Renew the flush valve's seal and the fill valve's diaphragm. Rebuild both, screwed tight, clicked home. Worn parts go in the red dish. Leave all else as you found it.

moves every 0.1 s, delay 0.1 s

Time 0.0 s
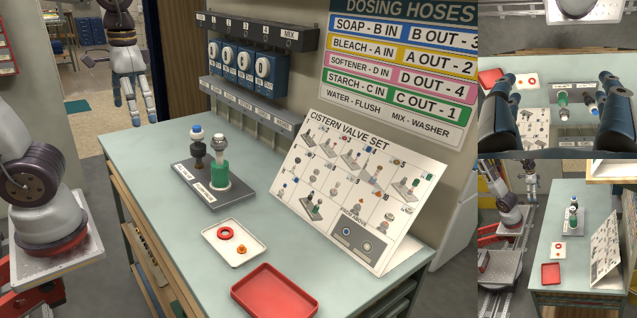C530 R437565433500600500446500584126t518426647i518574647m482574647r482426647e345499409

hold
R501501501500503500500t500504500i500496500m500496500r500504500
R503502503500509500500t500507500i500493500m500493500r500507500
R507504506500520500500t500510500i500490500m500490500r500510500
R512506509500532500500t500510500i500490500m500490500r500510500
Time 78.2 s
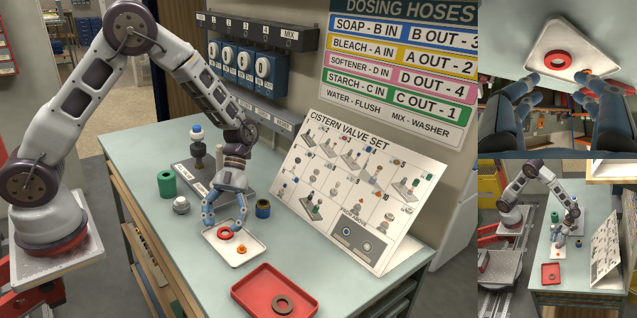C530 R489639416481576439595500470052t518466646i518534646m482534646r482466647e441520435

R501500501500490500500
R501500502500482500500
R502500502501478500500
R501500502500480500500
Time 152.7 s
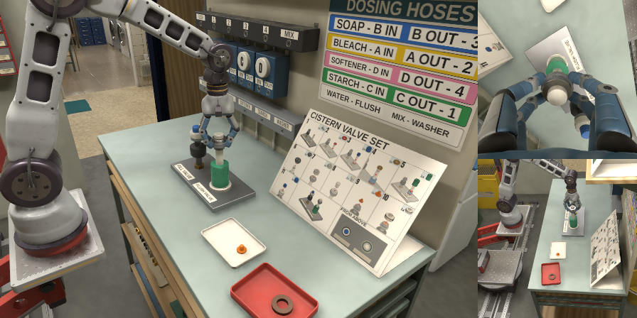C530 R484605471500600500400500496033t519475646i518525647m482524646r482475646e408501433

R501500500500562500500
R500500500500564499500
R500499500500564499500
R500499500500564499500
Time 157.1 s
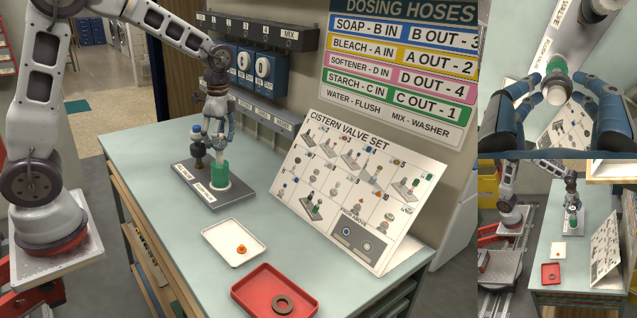C530 R484605471500600500534500594048t519468647i518532647m482532647r482468647e408501433

R500500500500437500500
R500500500500437500500
R500500500500436500500
R500500500500436500500t500502500i500498500m500498500r500502500
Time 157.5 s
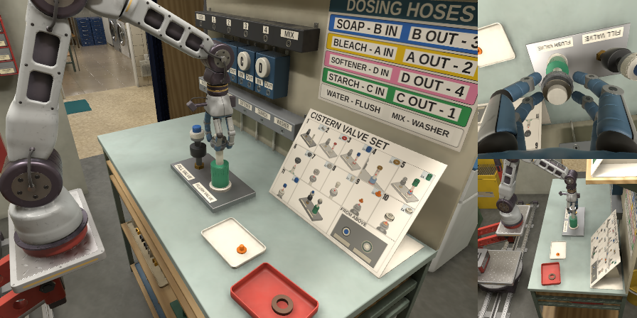C530 R484605471500600500449500586048t519468647i518532647m482532647r482468647e408501433

R500500500500437500500t500506500i500495500m500495500r500505500
R500500500500439500500
R500500500500448500500t500506500i500495500m500495500r500505500
R500500500500460500500t500506500i500499500m500495500r500505500
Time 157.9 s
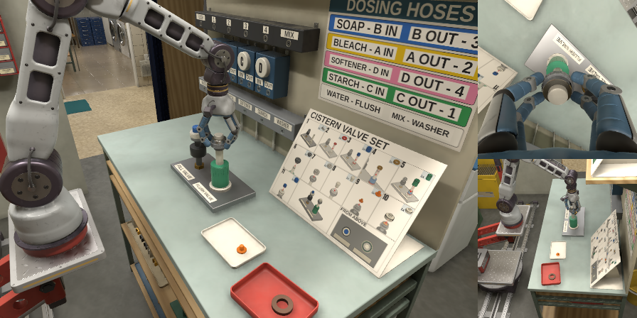C530 R484605471500600500401500516040t519473647i518529647m482529647r482471647e408501433

R500500500500477500500t500500499i500501500m500495500r500505500
Rm500500499r500505500
R500500500500498500500t500505499i500494499m500495499r500504499
Rt500512498i500486497m500488497r500511497
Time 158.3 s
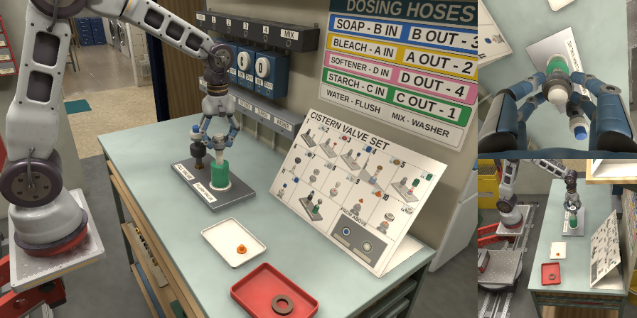C530 R484605471500600500402500478039t519474647i518529647m482527647r482474647e408501432

Rt500513497i500484496m500484496r500514495
R500500500500508500500
R500500500500521500500
R500500500500536500500i500485496r500513496
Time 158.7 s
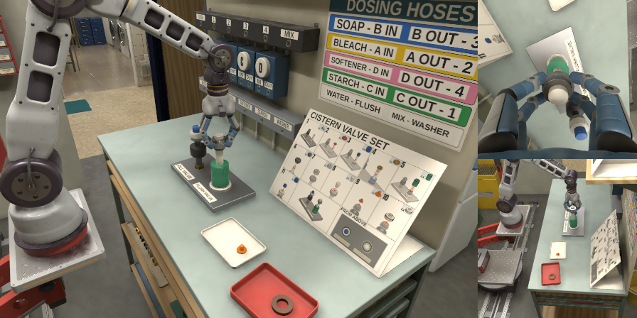C530 R484605471500600500402500481034t519477647i518527647m482526646r482476646e408501433

R500500500500551500500m500484496
R500500500500560500500
R499500500500563500500t499513496i500482495m500482495r500516495
R499500500500563500500t499514495i500480493m500480493r500518494
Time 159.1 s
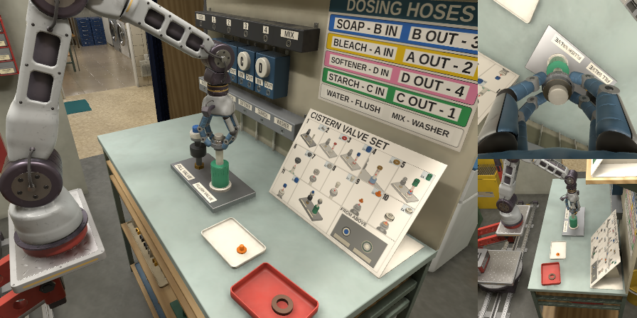C530 R484605471500600500410500544034t519477647i518526647m482526647r482476646e408501433

R499500500500564500500t499515495
R500500500500564500500r500519493
R500500500500564499500i500481494
R500500500500564499500
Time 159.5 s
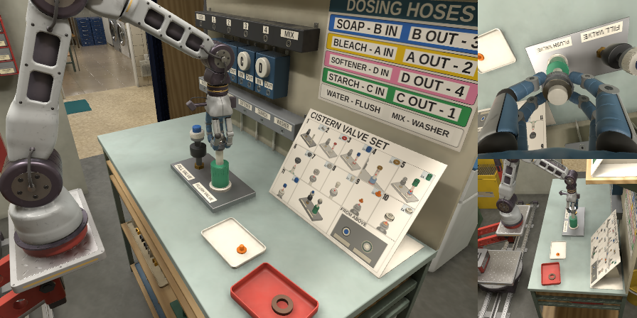C530 R484605471500600500476500597033t519476647i518526646m482525646r482476646e408501433

R500500500500564500500
R500500501500563500500
R500500501500563500500
R500500501500564499500
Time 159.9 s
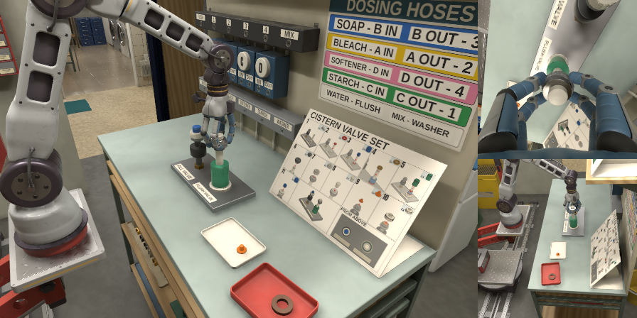C530 R484605471500600500560500580033t519476647i518526646m482525646r482476646e408501433

R500500500500564499500
R500500501500564499500
R500500501500563500500
R500500501500563500500
